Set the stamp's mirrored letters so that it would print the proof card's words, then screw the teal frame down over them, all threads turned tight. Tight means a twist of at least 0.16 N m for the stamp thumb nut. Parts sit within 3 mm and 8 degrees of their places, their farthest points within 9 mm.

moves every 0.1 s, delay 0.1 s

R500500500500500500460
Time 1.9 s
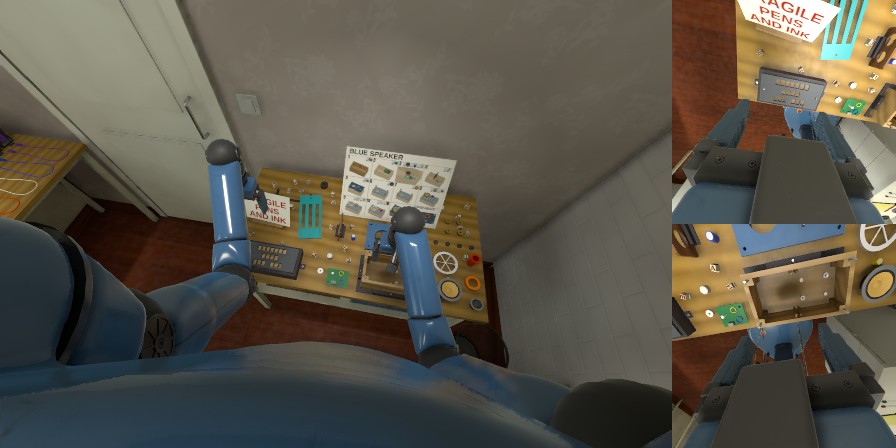C559 R542696333500600500598500483094e552651255 L430679371500600500599500483094e442644296

R501497495500500500460
R501493488500500500460
R502489481
R503485476501500500460 L500499499
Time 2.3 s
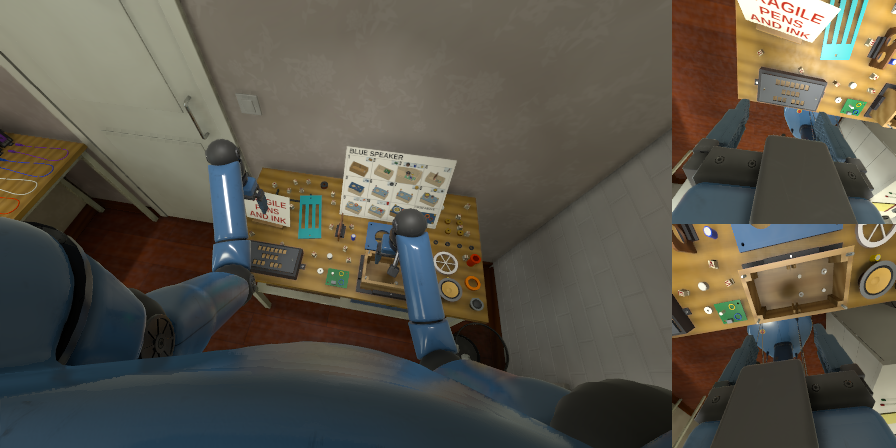C559 R543693328500600500598500483067e553652251 L430679371500600500599500483094e442644296

R503486477501500500460
R502490483500500500474
R501494491500500500500
R501498497
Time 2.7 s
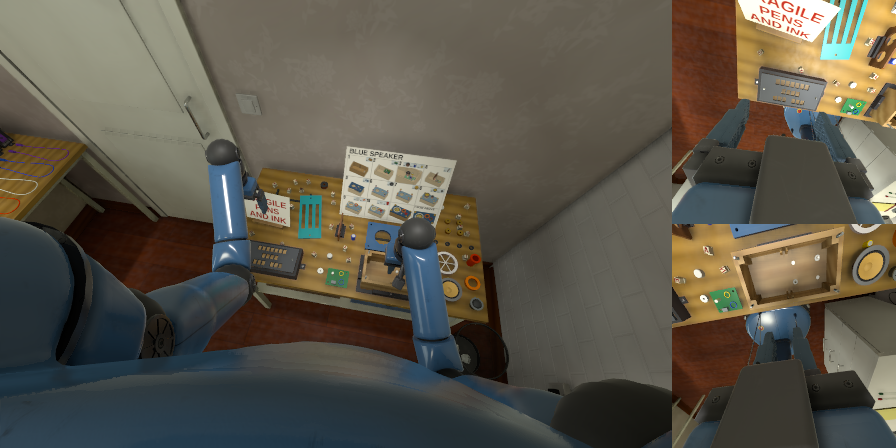C559 R544688321500600502598500483026e554653245 L430678371500600500599500483094e442644296

hold
hold
hold
B501499503
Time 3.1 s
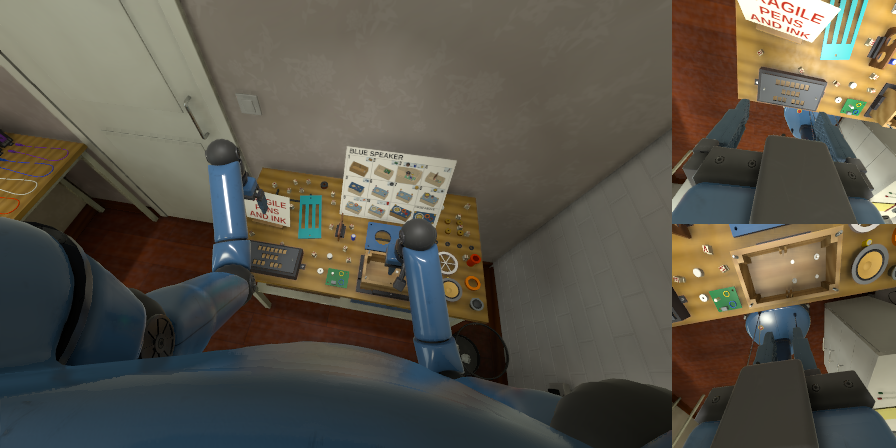C559 R544688321500600501598500483026e554653244 L430679371500600500599500483094e442644296

B503496511
B505493522
B508489533
B511486542
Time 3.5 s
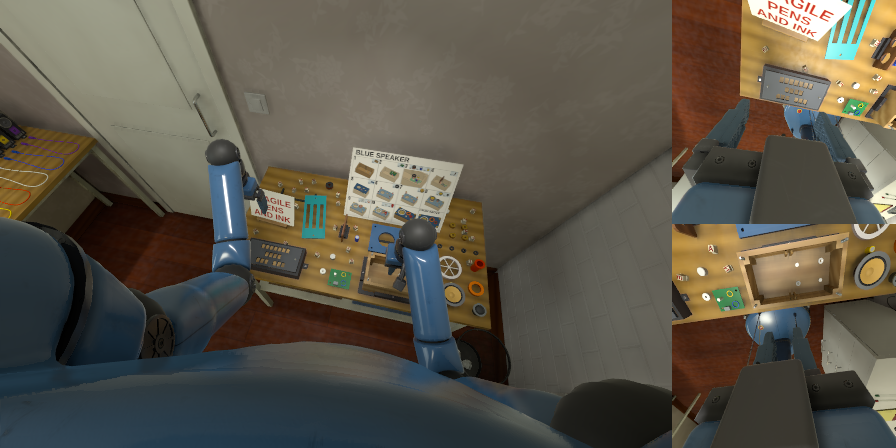C559 R544688321500600501598500483026e554653245 L430679371500600500599500483094e443644296

B513483551
B515481559
B517480566
B518478570
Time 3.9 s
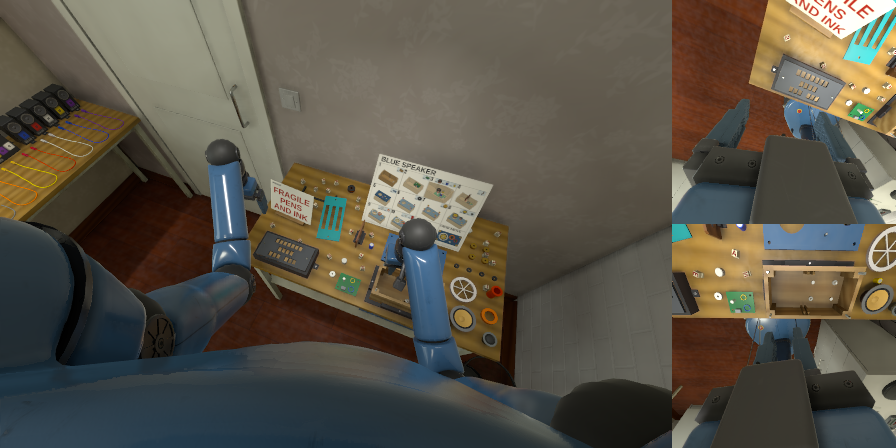C559 R544688321500600501598500483026e553653242 L430679371500600500599500483094e442644297

B519477573
B520476576
R500500500 B520476577
B520477575
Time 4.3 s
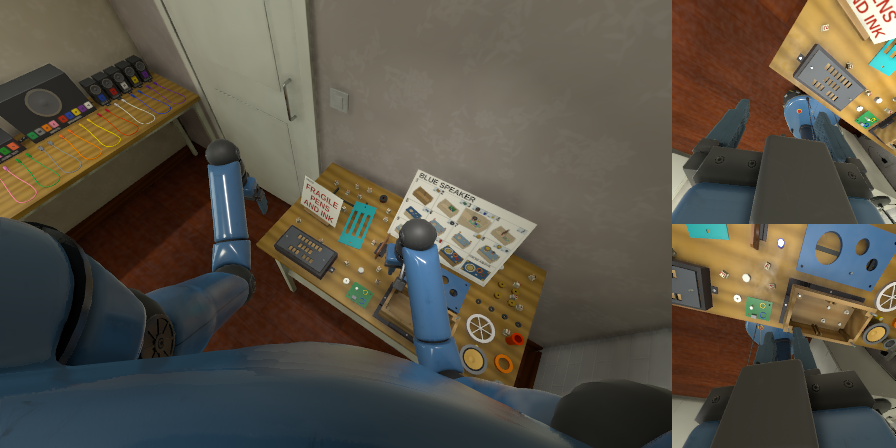C559 R544688321500600501598500483026e553653242 L430679371500600500599500483094e443644297

B519478572
B518479569
B516480563
B514482556
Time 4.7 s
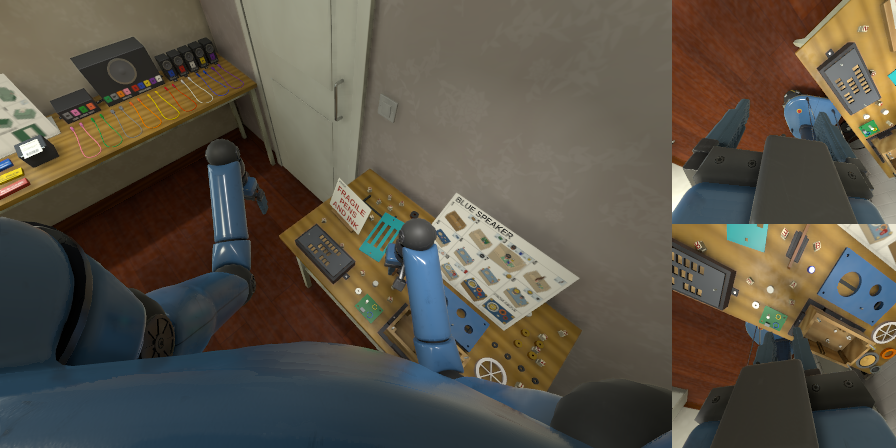C559 R544688321500600501598500483026e553653242 L430679371500600500599500483094e442644296

B511485547
B509488537
B507491527
B504495517
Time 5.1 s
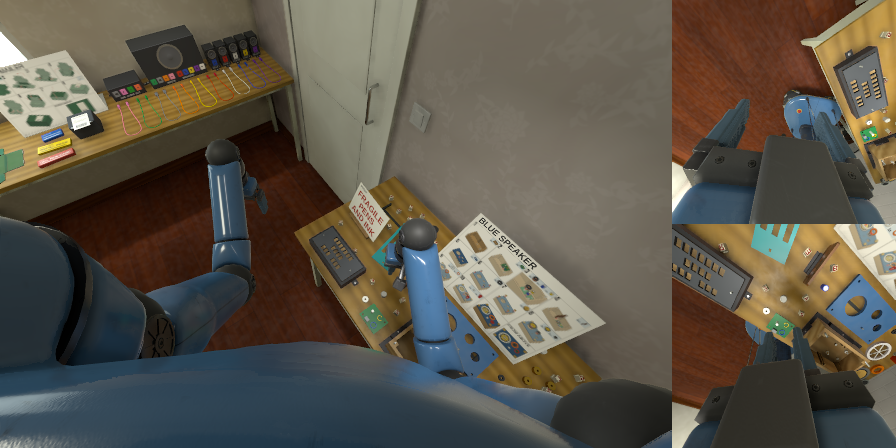C559 R544688321500600501598500483026e553653244 L430679371500600500599500483094e442644296

B502498507
hold
hold
hold
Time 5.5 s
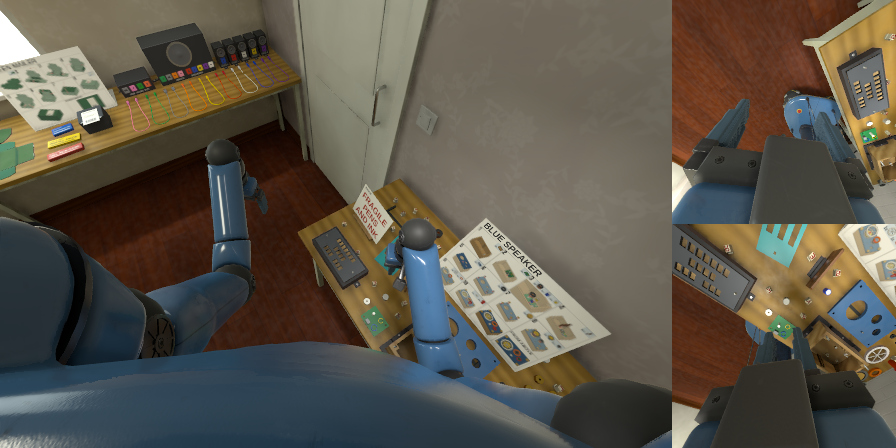C559 R544688321500600501598500483026e554653244 L430679371500600500599500483094e442644296

hold
hold
hold
hold
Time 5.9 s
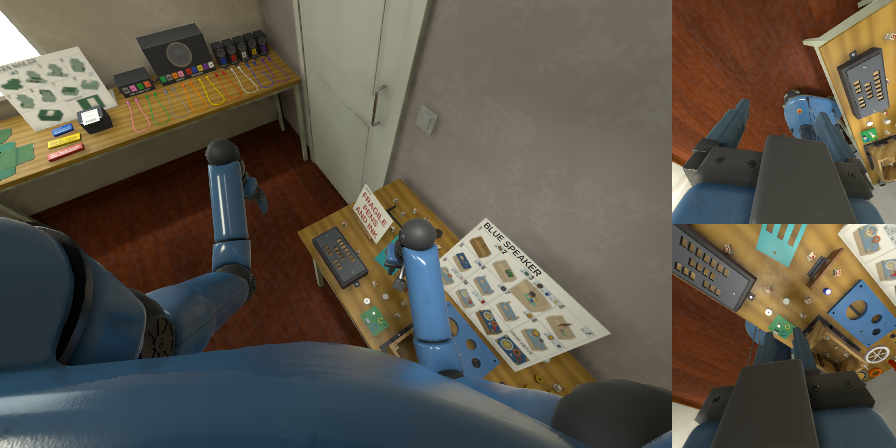C559 R544688321500600501598500483026e554653244 L430679371500600500599500483094e442644296

hold
R509503496500501500500
R521506492500502500500
R535510486500503500500
R546513482501504500500
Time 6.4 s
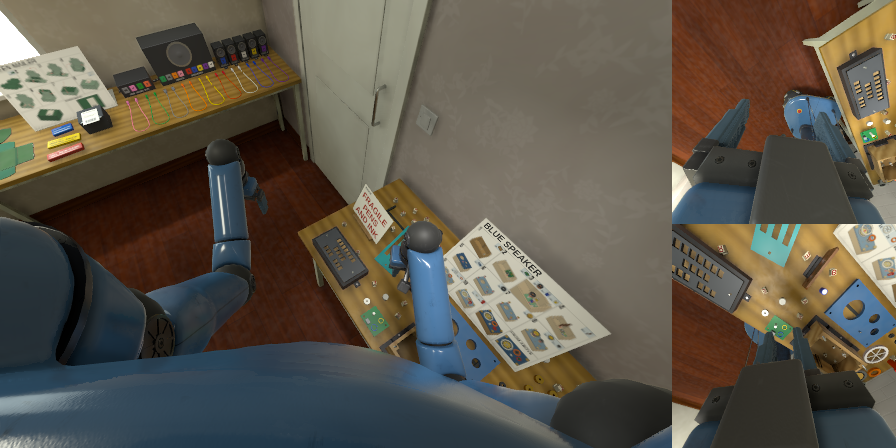C559 R551690318500600501598500481026e555653240 L430679371500600500599500483094e442644296

R553514478501506500500
R556514475501507499500
R557514473501507499500
R556514471501508499500
